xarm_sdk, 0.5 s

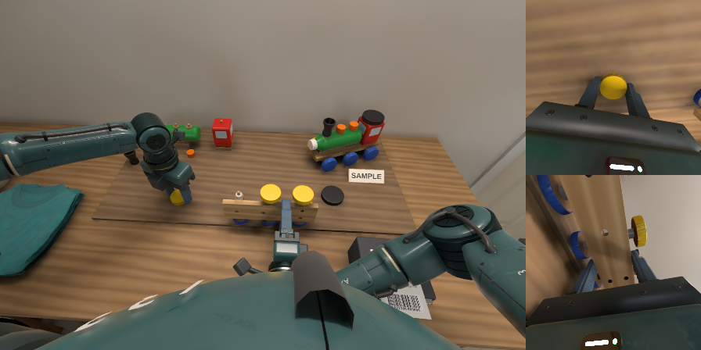R 403 16 61, 99 11 1, -1 0 100, 59. L 436 296 21, 1 0 -100, -25 -97 0, 45. Base. Head 10 49. Camera 106 14 528, 65 12 -75, 18 -98 0
right.set_servo_cartesian([403.1, 16.2, 61.2, 89.6, -0.2, 96.6])
right.set_gripper_position(456)
left.set_servo_cartesian([435.9, 295.8, 21.4, -180.0, -0.7, -14.7])
left.set_gripper_position(344)
base.move(0.0, 0.0, 0.0)
head.move(10.2, 48.7)

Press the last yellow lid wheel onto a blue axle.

right.set_servo_cartesian([403.0, 16.2, 61.4, 89.6, -0.3, 96.6])
right.set_gripper_position(382)
left.set_servo_cartesian([435.9, 295.9, 35.8, -180.0, -0.7, -14.7])
left.set_gripper_position(265)
head.move(10.1, 48.7)
